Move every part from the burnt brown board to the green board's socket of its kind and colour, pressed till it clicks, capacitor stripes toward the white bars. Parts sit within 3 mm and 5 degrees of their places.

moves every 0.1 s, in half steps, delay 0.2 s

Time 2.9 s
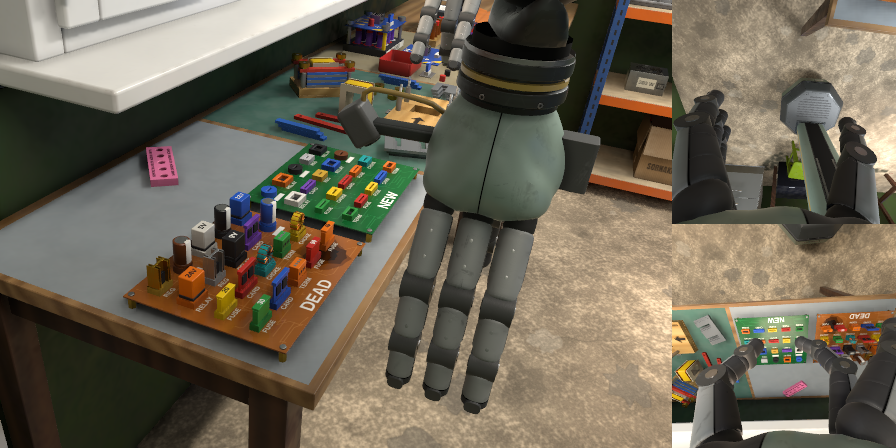C530 R539551461500600500464500407034t500468645i523602629m500520647r477602629e606463491 L523564339501600500535500594126t500576645i523426647m500426647r477426647e540472270

Rt500515495i500497503m500475489r500497503
Rt500502500i500501500m500501500r500501500 B501500500
Rt500502500i500501499m500504501r500501499 B507503500
Rt500498502m500514505 L503498501 B516508500
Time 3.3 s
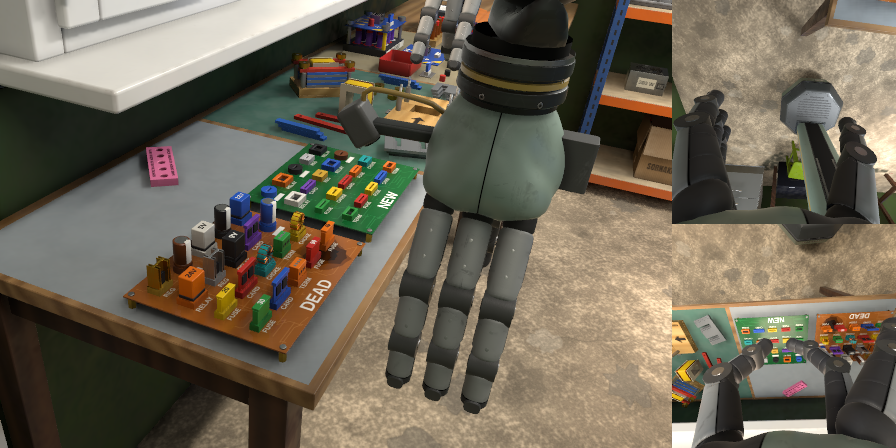C530 R539551461500600500464500407007t500480643i523601631m500505641r477601631e606462491 L523564339501600500535500594126t500576645i523426647m500426647r477426647e540472270

Ri500501499r500501499 B528513500
Ri500503497r500503497 B537517500
B545520500
Ri500503497r500503497 B550522500
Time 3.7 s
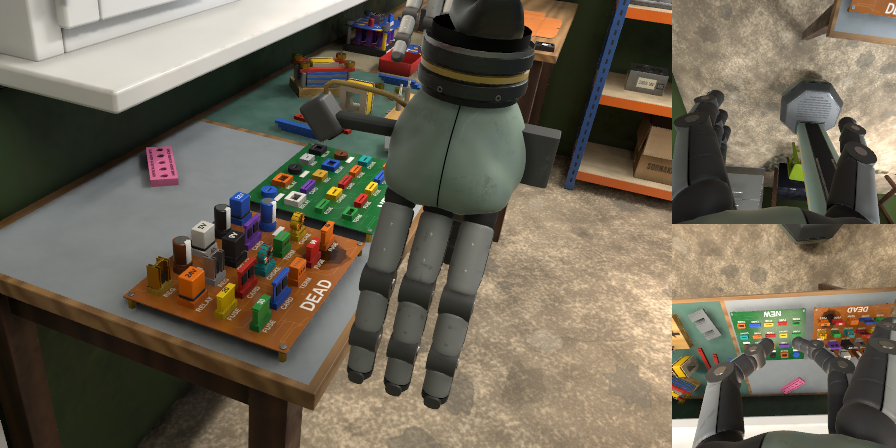C530 R531551461499600500464500407021t500479645i523600631m500518646r477600631e599463490 L515563338500600500535500594126t500576645i523426647m500426647r477426647e533472269

B552523500
R506496499 B551523500
B548521500
B543519500
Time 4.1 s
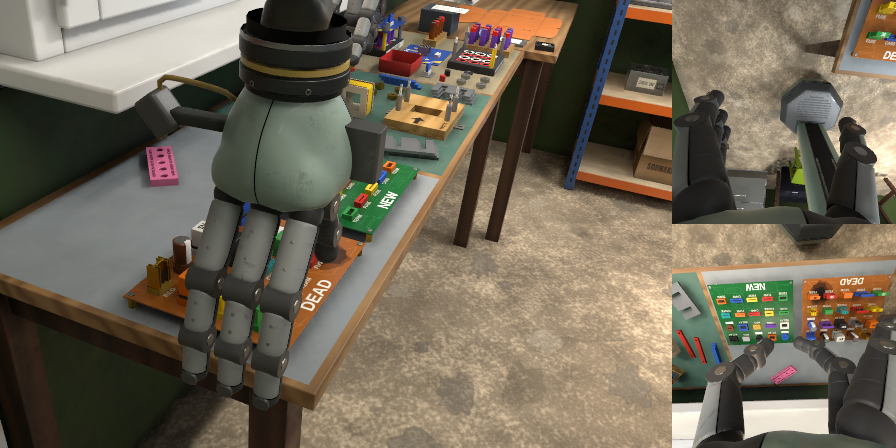C530 R506551459500600500464500407022t500479645i523601631m500519646r477601631e576463489 L490564337501600500535500594126t500576645i523426647m500426647r477426647e510472268

B535516500
B525511500
B515507500
hold
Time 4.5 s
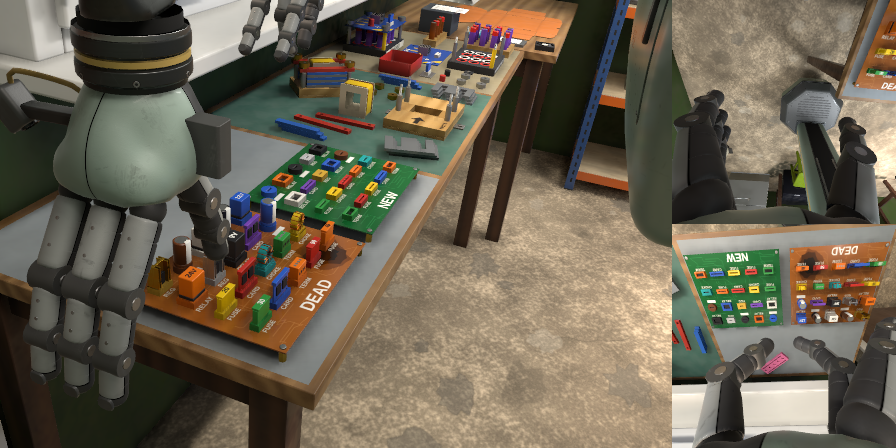C530 R487552458500600500464501407022t500479645i523601631m500519646r477601631e556462488 L471564335501600500535499594126t500576645i523426647m500426647r477426647e490472267

L507496501
hold
hold
hold
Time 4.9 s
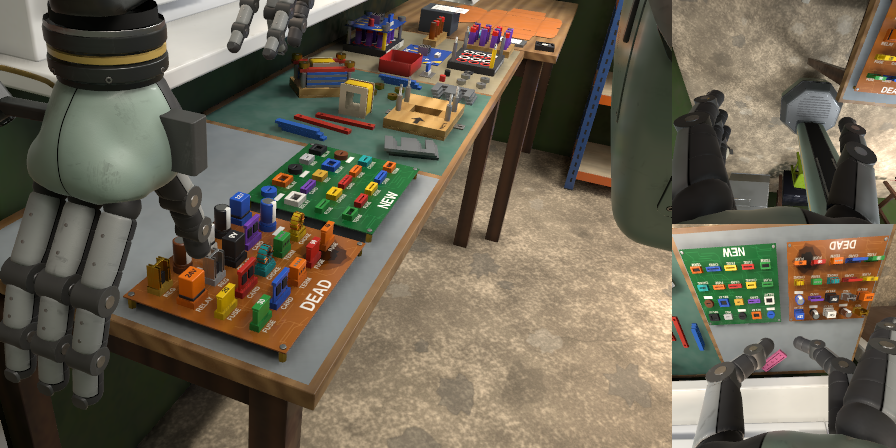C530 R485551458500600500464500407022t500479645i523601631m500519646r477601631e552462488 L470563335501600500535500594126t500576645i523426647m500426647r477426647e486472266

hold
hold
hold
hold
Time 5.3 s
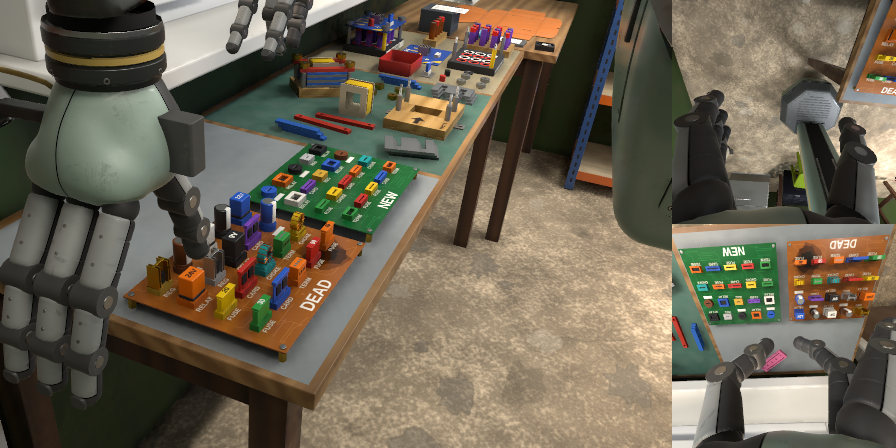C530 R485551458500600500464500407022t500479645i523601631m500519646r477601631e552463488 L469564335501600500535500594126t500576645i523426647m500426647r477426647e485472266

hold
E495502
E476509
E452517
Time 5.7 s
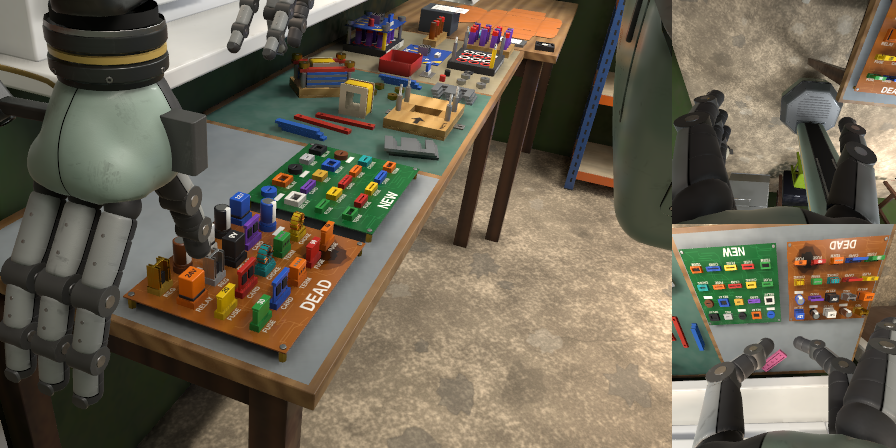C530 R485551458500600500464500407022t500479645i523601631m500519646r477601631e552462488 L469563335501600500535500594126t500576645i523426647m500426647r477426647e485472266

E437523
E445520
hold
hold
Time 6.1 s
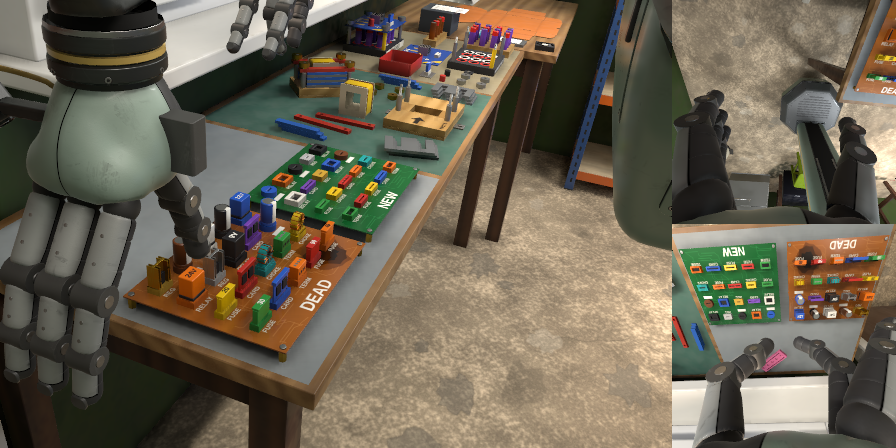C530 R485551458500600500464500407022t500479645i523601631m500519646r477601631e552462488 L469563335501600500535500594126t500576645i523426647m500426647r477426647e485472266

hold
hold
hold
hold
hold
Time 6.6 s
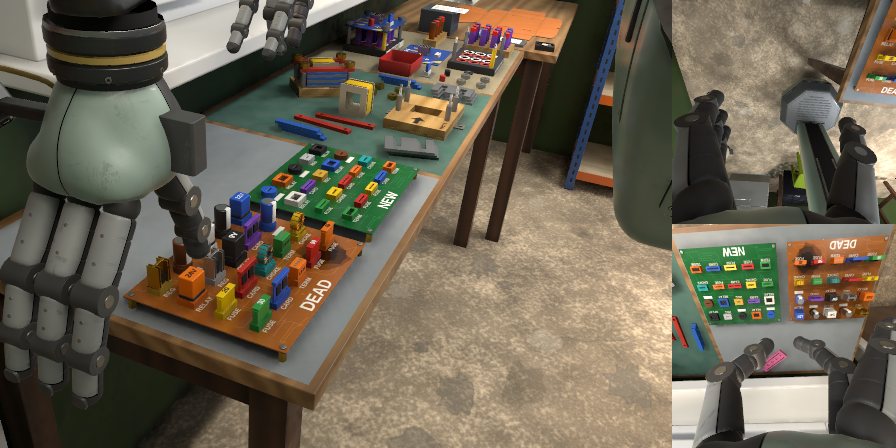C530 R485551458500600500464500407022t500479645i523601631m500519646r477601631e552462488 L469563335501600500535500594126t500576645i523426647m500426647r477426647e485472266

R501500499
R497502497500494500500
R487504493501486499500
R475510486500476497500
R464516477500468497500
R457522470500458494500e440516464
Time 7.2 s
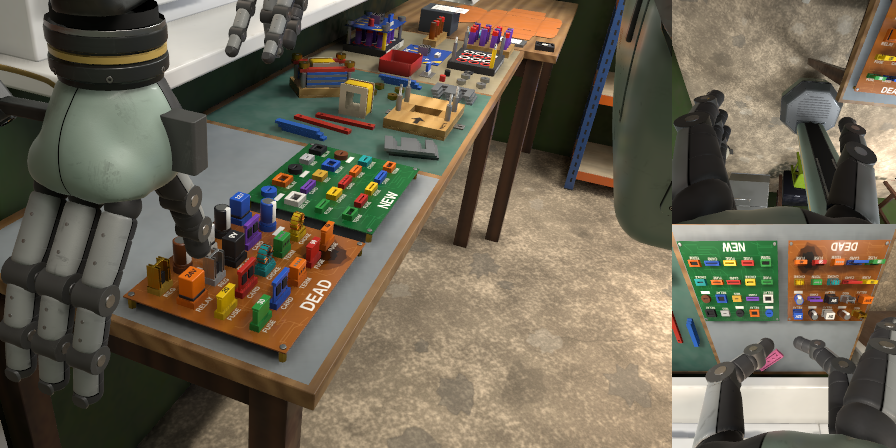C530 R483552457501600501471501404022t500479645i523601631m500519646r477601631e550462486 L469563335501600500535500594126t500576645i523426647m500426647r477426647e485472266

R450526463500450494500e430524457
R445534453499444496500e426528447
R443540441496438496500e424530437
R443546430494434494500e424538431
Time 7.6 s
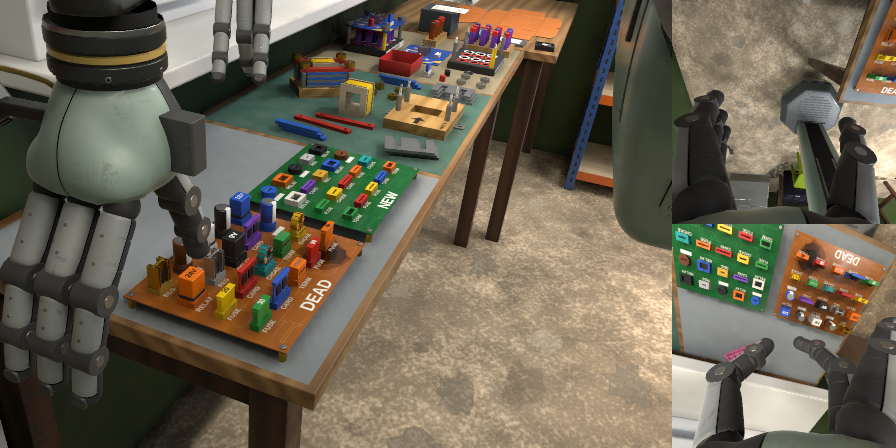C530 R472557450505600501504501400022t500479645i523601631m500519646r477601631e538465479 L469563335501600500535500594126t500576645i523426647m500426647r477426647e485472266

R446548424493432496500e427544428
R451552419492432497500e434548427
R459552415490434498500e441548426
R467548415490440498500e451548430
